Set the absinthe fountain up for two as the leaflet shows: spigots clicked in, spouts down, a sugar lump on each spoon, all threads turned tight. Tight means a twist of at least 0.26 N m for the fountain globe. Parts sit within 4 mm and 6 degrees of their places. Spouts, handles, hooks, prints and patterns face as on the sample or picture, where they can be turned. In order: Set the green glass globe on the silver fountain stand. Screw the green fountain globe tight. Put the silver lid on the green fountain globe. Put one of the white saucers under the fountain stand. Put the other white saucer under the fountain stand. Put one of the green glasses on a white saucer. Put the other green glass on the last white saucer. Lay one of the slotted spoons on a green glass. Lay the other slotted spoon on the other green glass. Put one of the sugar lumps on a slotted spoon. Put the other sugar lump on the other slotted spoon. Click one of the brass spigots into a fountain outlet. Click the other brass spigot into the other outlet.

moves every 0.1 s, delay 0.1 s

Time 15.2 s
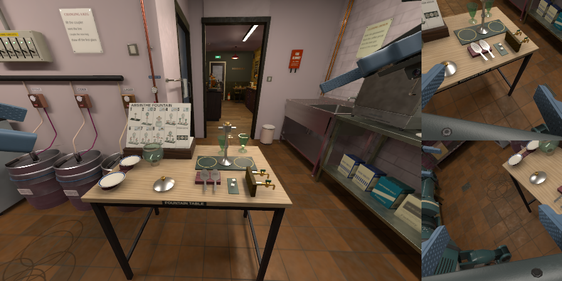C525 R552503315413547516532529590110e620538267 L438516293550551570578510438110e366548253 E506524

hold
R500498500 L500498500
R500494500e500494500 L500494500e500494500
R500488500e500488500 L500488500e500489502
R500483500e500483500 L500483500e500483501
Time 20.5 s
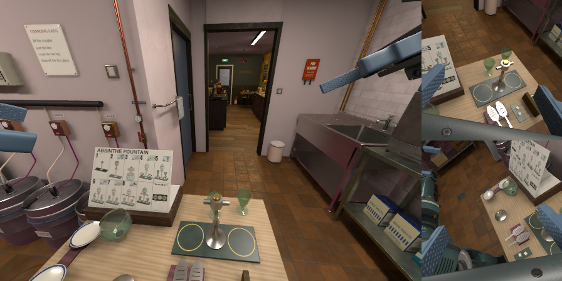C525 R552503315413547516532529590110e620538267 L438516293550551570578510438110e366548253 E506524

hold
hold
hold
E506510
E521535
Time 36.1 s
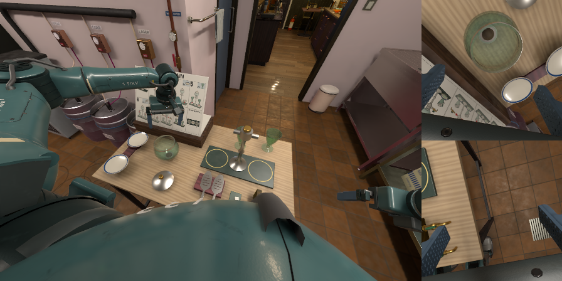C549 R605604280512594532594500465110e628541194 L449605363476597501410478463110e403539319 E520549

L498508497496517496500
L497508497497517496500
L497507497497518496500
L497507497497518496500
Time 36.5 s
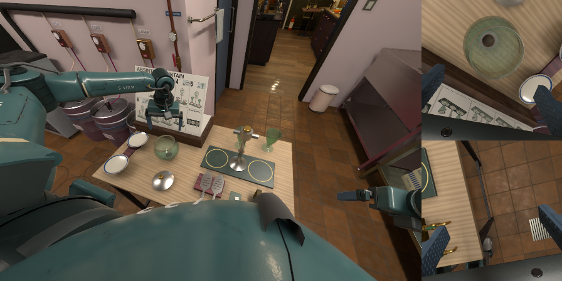C549 R605604280512594532594500465110e628541194 L448609361482598501402482493110e399540316 E520549

L497508498497518496500
L496508498497518496500
L496508498498518496500
L496508498498518496500
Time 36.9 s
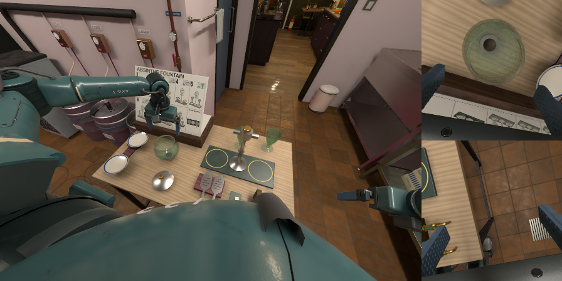C549 R605604280512594532594500465110e628541194 L446612360489599501403489522110e396542313 E520549

L495508498498518496500
L495507498499518496500e493498494
L495507499499517496500
L495508499499515496500
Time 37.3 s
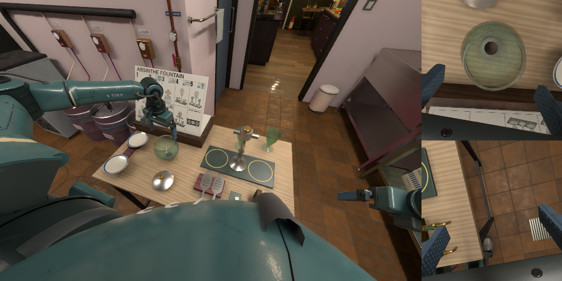C549 R605604280512594532594500465110e628541194 L445615359494600501411494544110e394542311 E520549

L496509499499512496500
L497508499500509497500
L498506500500506499500
L499504500500504500500
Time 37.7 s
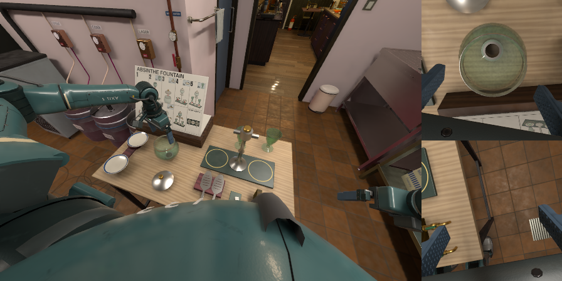C549 R605604280512594532594500465110e628541194 L443619359500600500421500561110e391542309 E520549

hold
L500501500
hold
hold
L500503500
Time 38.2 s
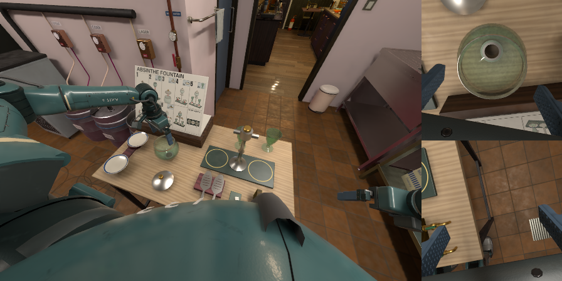C549 R605604280512594532594500465110e628541194 L443620359500600501423500564110e392543309 E520549

L500508500
L500514500
L500518501
L500519501
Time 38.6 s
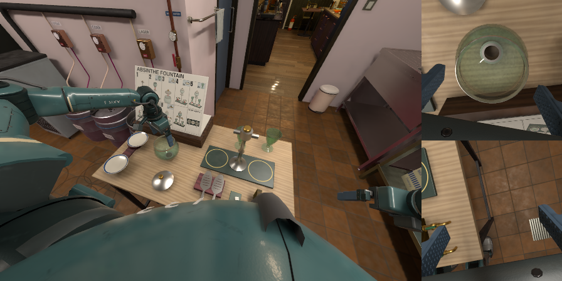C549 R605604280512594532594500465110e628541194 L443624359500600500423500563110e393544310 E520549

L500517500
L500512500
L500507500500500499500
hold
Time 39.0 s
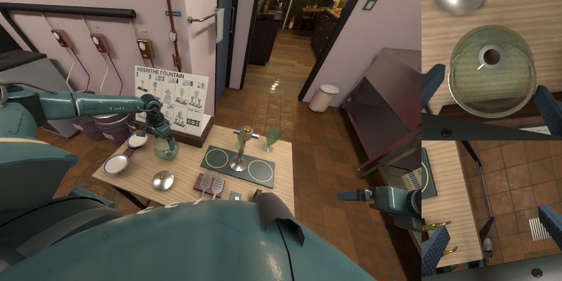C549 R605604280512594532594500465110e628541194 L443630360500600500423500563110e394546311 E520549

hold
L500500500
L500500500500500500483
hold
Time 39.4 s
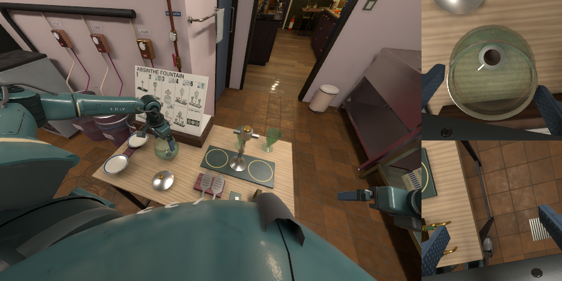C549 R605604280512594532594500465110e628541194 L443631360501600500423500563106e394546311 E520549

hold
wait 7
L500499500
L500496500
L500492500500499500500
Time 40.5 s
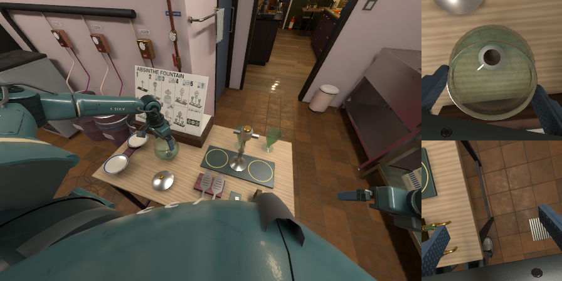C549 R605604280512594532594500465110e628541194 L442631359501600500423500563098e394546311 E520549

L501489500500497500500
L502487500500494500500
L503485500501491500500
L504485499501488500500
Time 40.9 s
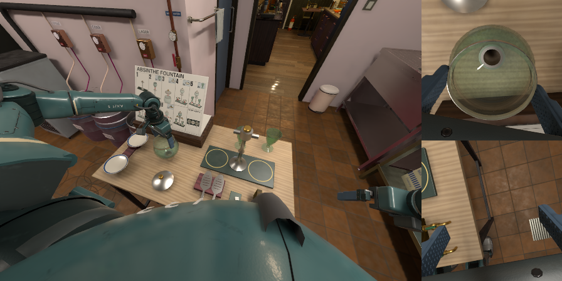C549 R605604280512594532594500465110e628541193 L443626359500600501417500557098e393545310 E520549

L505488498500486500500
L505490498500484500500
L506491498501482500500
L506492498501481500500
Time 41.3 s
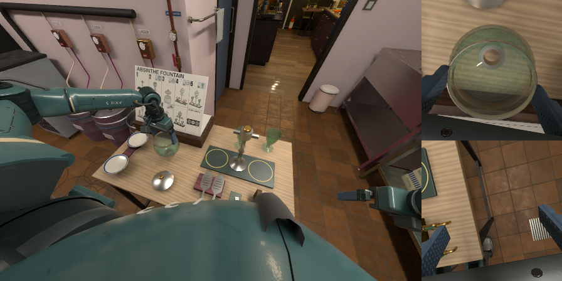C549 R605604280512594532594500465110e628541193 L445621358500600501406500535098e392544310 E520549

L506492498500482499500
L507492497500482499500e502496502
L507492497501481500500e502496502
L507493498501481500500e502498502
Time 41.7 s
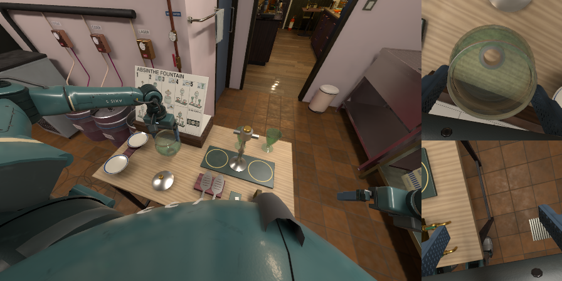C549 R605604280512594532594500465110e628542194 L448619357500600502400500507098e393543311 E520549

L507492498500482499500e502499502
L507491498500482499500e502498502
L507492498501481500500e502498502
L508492498501481500500e502499502
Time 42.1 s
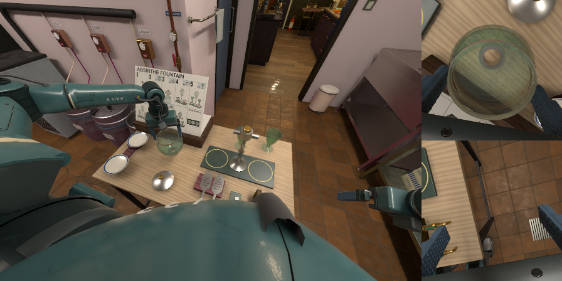C549 R605604280512594532594500465110e628542194 L451616357500600502402501482098e393543311 E520549

L508491499500482499500e502499502
L508491499500482499500e503497503
L508491498501481499500
L508491498501481500500
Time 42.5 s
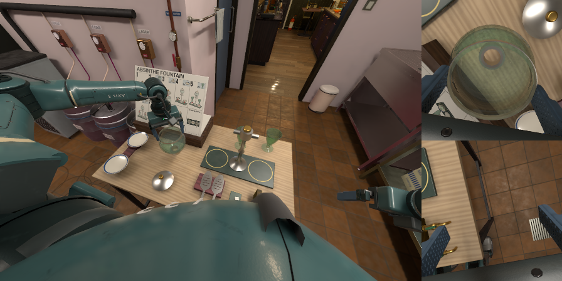C549 R605604280512594532594500465110e628541194 L455612356501600503413502452098e395541312 E520549

L508491499500482500500
L509491499500482499500
L509491499501481499500
L509491498501481499500
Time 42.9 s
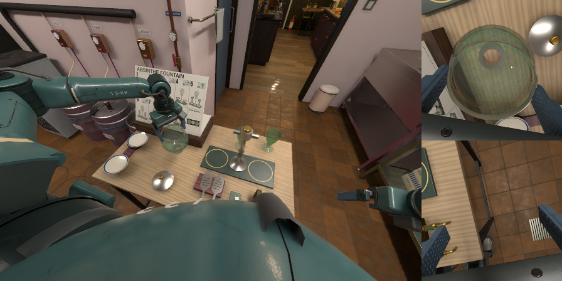C549 R605604280512594532594500465110e628541194 L458609355500600504430503429098e396541314 E520549

L509490498500482499500
L509490499500482499500
L509490499501481499500
L510491499501481499500
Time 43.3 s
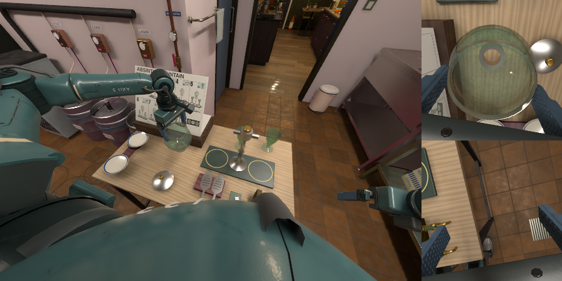C549 R605604280512594532594500465110e628541194 L462605355501600504453504412098e398540315 E520549

L510490499500481500500
L510490499500481499500e506494506
L510490499501482499500
L510490498501482499500
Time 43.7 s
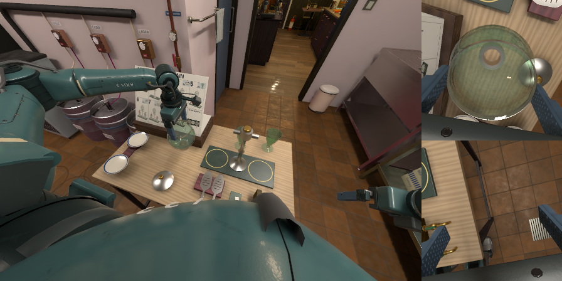C549 R605604280512594532594500465110e628541194 L467601354500600505480505402098e401539317 E520549

L511489498500481499500
L511489499500481499500
L511489500500482499500
L511489499500482499500
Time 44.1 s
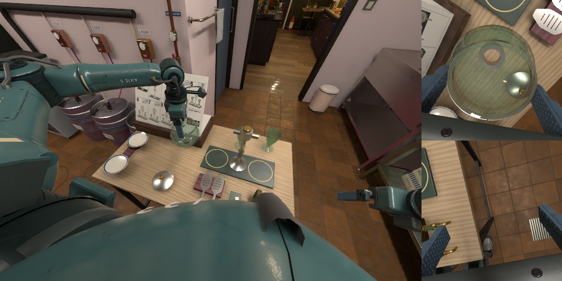C549 R605604280512594532594500465110e628541194 L471597354500600505509505400098e404538319 E520549

L511489499501481499500
L512489499501481499500
L512489499500482499500
L512489499500482499500
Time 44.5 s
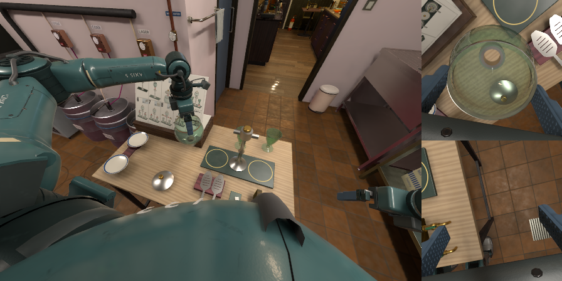C549 R605604280512594532594500465110e628541194 L477593353500600505536505407098e408536322 E520549

L512489499500481499500
L512488499500481499500e510493505
L513488499500482499500e511491505
L513488499501482499500
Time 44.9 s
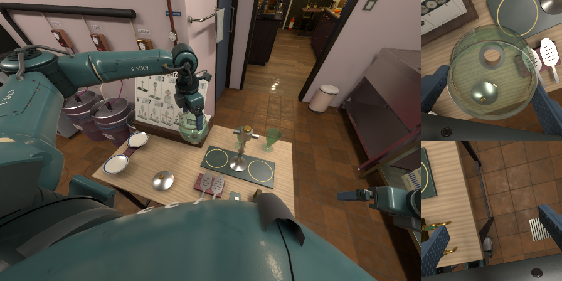C549 R605604280512594532594500465110e628541194 L481589353500600505559504419098e411535323 E520549

L513488499501481499500
L513487499500481499500
L514488499500482499500
L514488499500482499500
